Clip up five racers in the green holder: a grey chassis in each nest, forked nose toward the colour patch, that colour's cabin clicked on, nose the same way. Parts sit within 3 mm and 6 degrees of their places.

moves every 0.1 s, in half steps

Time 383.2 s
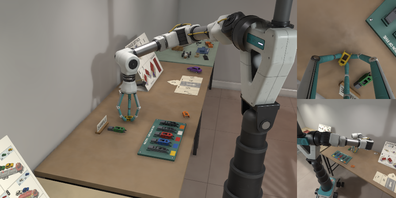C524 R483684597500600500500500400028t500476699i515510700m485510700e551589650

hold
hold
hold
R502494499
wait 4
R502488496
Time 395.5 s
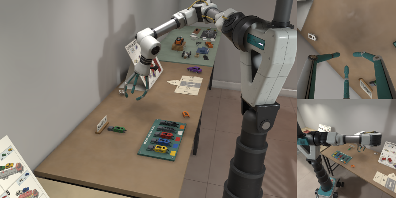C524 R485665629471594516498516401051t500468699i527516700m472516699e573560663

R459498619477600516500
R459500619478600517500
R458502620478600517500
R458502620477598520500
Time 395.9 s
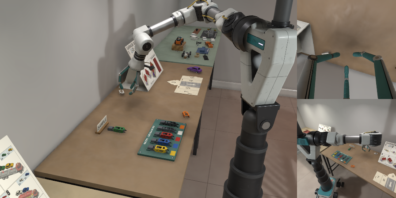C524 R477666649472594520443500418051t500468699i527516700m472516699e574559663

R459504619478596522500
R461508618480590523500
R465510606483580521500
R471512589486562519500
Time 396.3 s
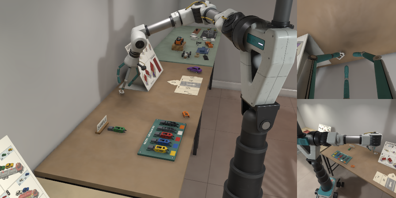C524 R470667669472593523411484457051t500468699i527516700m472516699e572561663

R479512565492542513500
R488512537496522508500
R495508518
hold
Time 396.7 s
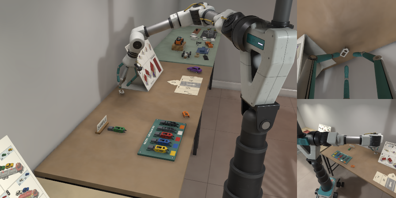C524 R468670676471593524407479471051t500468699i527516700m472516699e571564662

R502498499501500502500
hold
hold
hold
R500500500499500498500
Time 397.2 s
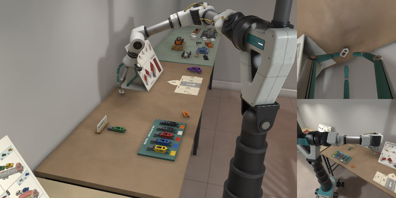C524 R468670676471593524407478471051t500468699i527516700m472516699e571564662

R498502504495500496500
R494510509487500492500
R490516514482498488500
R487522516477498484500
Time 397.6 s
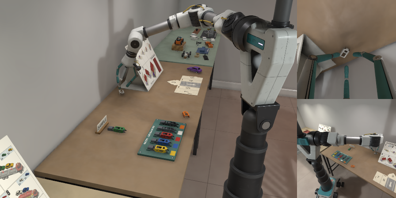C524 R467672677475595519406481472051t500468699i527516700m472516699e568567662

R485526517477498484500e445554479
R487530513478498486500
R489532509483498490500
R496532505
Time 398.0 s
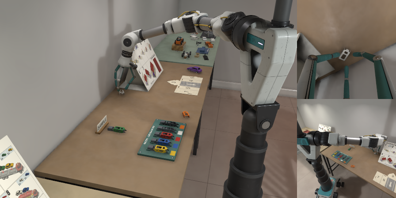C524 R465677679483598506405485473051t500468699i527516700m472516699e561574658

R501530502
R503522501
R503516498
hold
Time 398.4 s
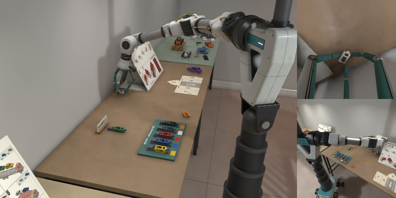C524 R465682680484599504405486473051t500468699i527516700m472516699e558578657

hold
R502498499500500500500
R502496499
hold
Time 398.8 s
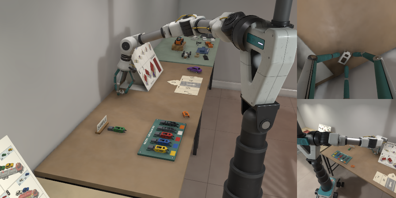C524 R465683680485599504405486472051t500468699i527516700m472516699e558578657

hold
Rt500510500i488493499m513493500
hold
hold
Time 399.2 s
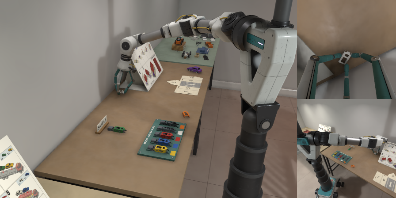C524 R465683680485599504405486473034t500474700i519512700m481512700e558578657

Rt500506500i494496500m506495500
Rt500509499i493494499m507492499
Rt500512498i491492499m508490498
Rt500514497i491490498m508488497
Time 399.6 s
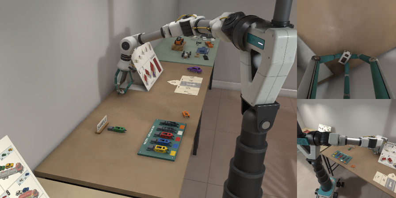C524 R465683680485599504405486473029t500475700i515511700m485511701e558578657

Rt500516496i492489497m508487496
Rt500518495i493488496m508486495
hold
hold
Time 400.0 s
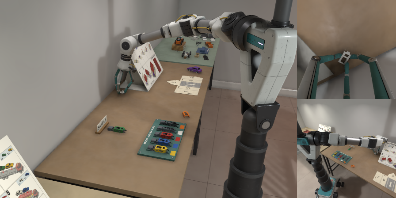C524 R465683680485599504405486473027t500475700i514510700m485510700e558578657

hold
Re497520495
hold
Re501532494
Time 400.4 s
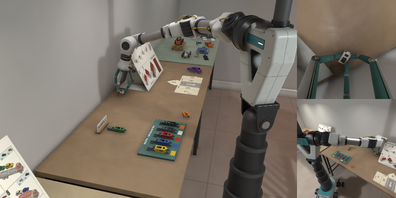C524 R465683680485599504405486472027t500475700i514510700m485510700e558579657

Re498534494
Re503538493
Re502538492
Re502540492
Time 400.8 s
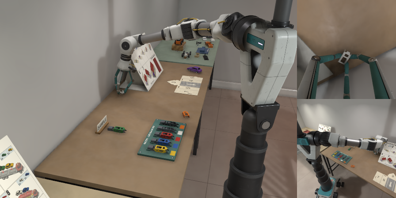C524 R465683680485599504405486472027t500475700i514510700m485509700e560583656

Re501542490
Re502546489
Re501548487
Re502550484
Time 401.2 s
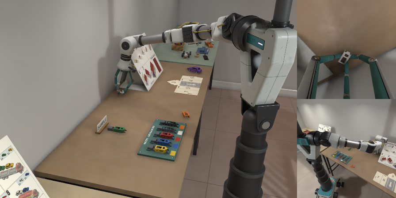C524 R465683680485599504405486472027t500475700i514510700m485509700e561589656

Re500552483
Re498554479
Re497554478
Re495556475
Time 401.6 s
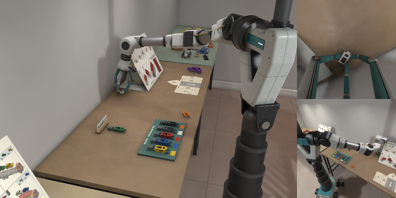C524 R465683680485599504405486472027t500475700i514510700m485509700e562597653

Re494556473
Re492556470
Re488554467
Re485554464
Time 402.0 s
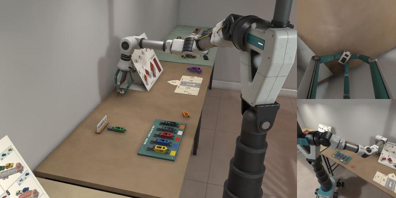C524 R465683680484599504405486472027t500475700i514510700m485509700e562606649

R503492498
R503482498e489520483
R509462489506500501500
R519438471509496503500
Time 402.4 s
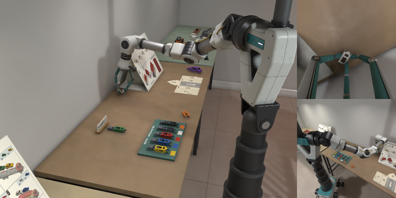C524 R465682680485599504405486472027t500475700i514510700m485509700e562610646

R535428445516490506500
R549432419520484508500e585506522
R560446399521478510500e593514517
R567460388520474508500e590518509
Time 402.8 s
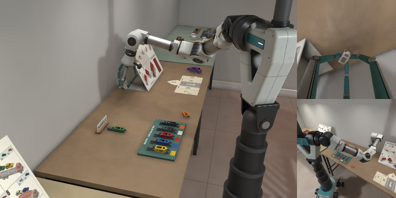C524 R470671671480597512407485465027t500475700i514510700m485509700e575611650

R572468382519470507500e583530497
R574476378515470504500e574530491
R575482375513468501500e565526490
R577486374509466499500e556514494
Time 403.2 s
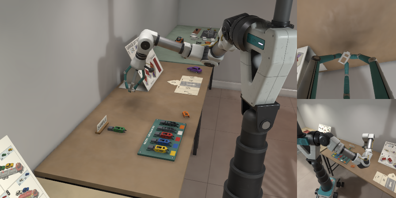C524 R482666649473594519416487447027t500475700i514510700m485509700e589616650

R577492371507464496500e548508496
R579494370506464494500e540504499
R578496368503464493500e533502499
R579498367503462493500
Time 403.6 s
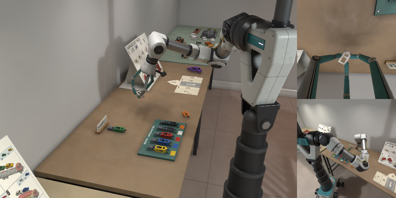C524 R495665628471594518429491430027t500475700i514510700m485509700e596617649

R579498367502462492500
R579498367502462492500e502484511
R579502367501462490500e489482512
R579504367499462488500e473488506
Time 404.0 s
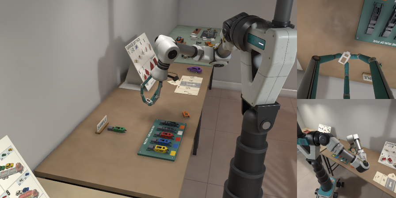C524 R508665605472595513446495416027t500475700i514510700m485509700e596615650

R577508367499464481500
R574510366501464473500
R569516369503466469500
R565522374508470468500e386546444
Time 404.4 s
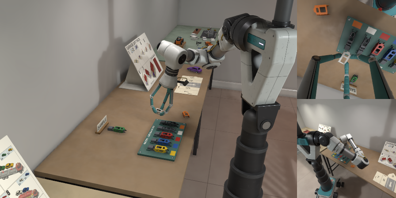C524 R521668583482598509464502407027t500475700i514510700m485509700e583619647

R557530394508476473500e395534448
R543536421510484479500e419524455
R530534448507490486500e457520469
R518526473
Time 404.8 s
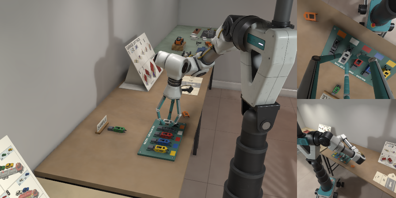C524 R530673568494599513475511404027t500475700i514510700m485509700e568626637

R509516489
R504506495
hold
hold
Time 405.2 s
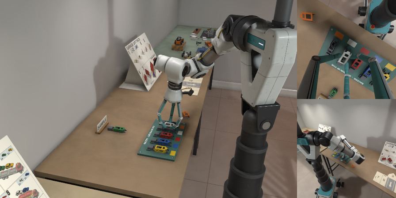C524 R531675567495599513476512404027t500475700i514510700m485509700e568627636

hold
R502502499502498499500
R502506499505498497500
R502508499
R501508497
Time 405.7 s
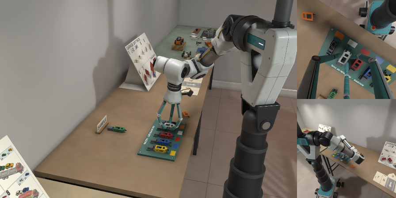C524 R531676567496599515477514404027t500475700i514510700m485509700e567628635

R503506501
R504502502498500501500
R504500507486500504500e531460546
R505500511473498506500
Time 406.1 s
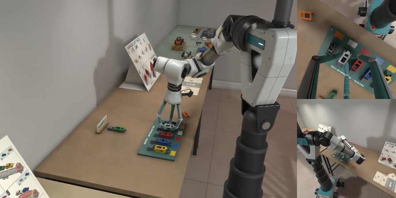C524 R531678568495599511477510403027t500475700i514510700m485509700e569627637

R506500513468498507500
R505500511470500508500
R502502503480500506500
R502506499
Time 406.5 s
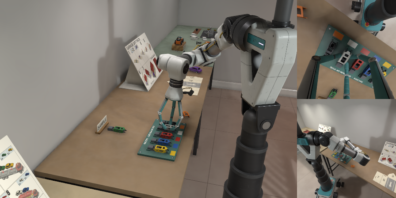C524 R531678569492600497477495403027t500475700i514510700m485509700e578615649

R501508497
R501508497
R503506498
R503504498
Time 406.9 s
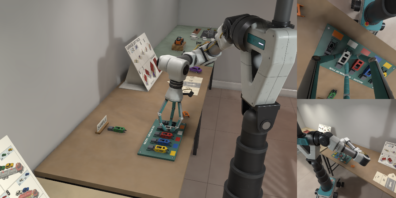C524 R531680569491600495478493403027t500475700i514510700m485509700e580614650

hold
hold
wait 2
Rt500491500i509505500m493504500
Rt500485499i514508500m488507500
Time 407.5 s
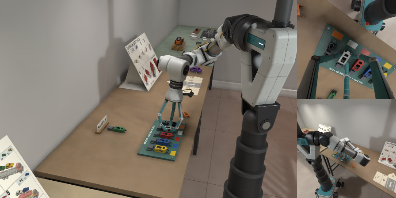C524 R531680569491600495478493403029t500474700i515510700m484510700e580614649

Rt500484499i514508500m485509500
Rt500495500m493504500
Rt500506500i499498500m502499500
Rt500510500i496496500m505496500
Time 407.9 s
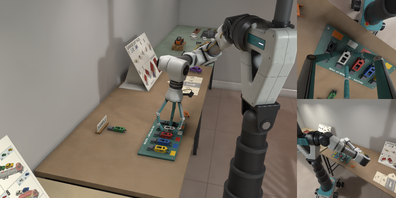C524 R531680569491600495478493403052t500465700i527516700m474516700e580614649

Rt500508500i495496500m504497500
hold
hold
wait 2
R501488497
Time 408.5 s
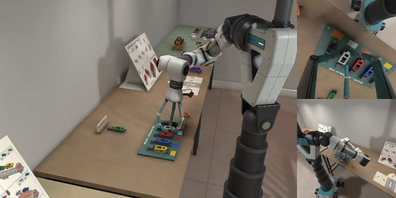C524 R531680569491600495478493403043t500471700i523513700m477514700e580614649

R502478499
R502472499501500497500
R502472499503500493500
R500480500507502488500
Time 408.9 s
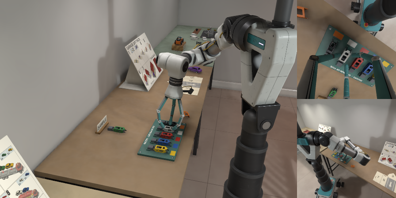C524 R531676569493600496477495403042t500471700i523513700m477514700e578614649

R498488501509504484500
hold
hold
hold
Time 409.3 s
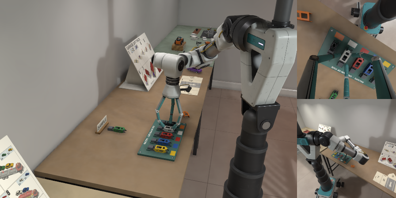C524 R531675569499600499476499403042t500471700i523513700m477514700e574617646

hold
hold
R501500497502498499500t500504500i497498500m503498500
Rt500509500i492495500m508495500
R503500498t500513500i490494500m511494500
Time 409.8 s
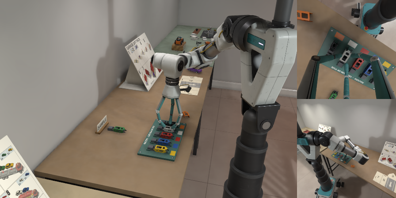C524 R531676569500600500476500403034t500475700i520511700m480511700e574618646

R503502498t500507500i495497500m505497500
R503504498t500506500i496498500m504498500
R502506499t500508497i489494496m510494496
R502510499t500503500i498499500m502499500
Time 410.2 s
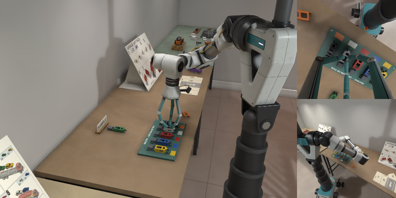C524 R531677569500600500477500403007t500489698i508505698m492505698e574618646

R502512499
R503516498
R502518496t500499500
R501522497i503502501m498501501
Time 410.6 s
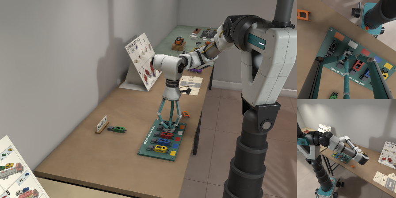C524 R531678569500600500477500403011t500487699i509505699m490506699e574618646

R502526499t500498501i504502501m497502501
R502524499
Ri505503502m496502502
Rt500501500i498499500m502498500
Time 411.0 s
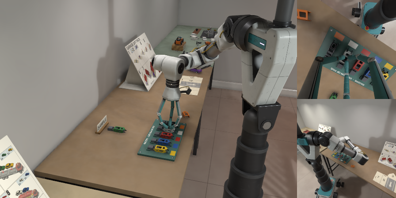C524 R531678569500600500477500403011t500488698i509506698m490506698e574618646

Rt500506498i491494497m510494497
Rt500512496i484490494m517490494
Rt500516494i480488491m520488491
R502510496t500511497i485492494m515492494
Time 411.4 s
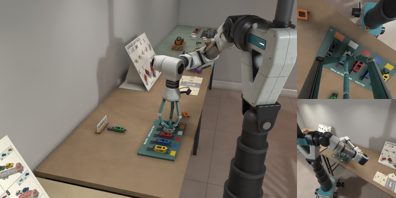C524 R531679570500600500477500403000t500493695i504501695m496501695e575618646

R502494496t500507499i488494496m512494496
R501470497t500506499i491496497m509496497
R502438496500500500500t500504500i493497498m507497498
R503416498t500493503i508505503m492505503
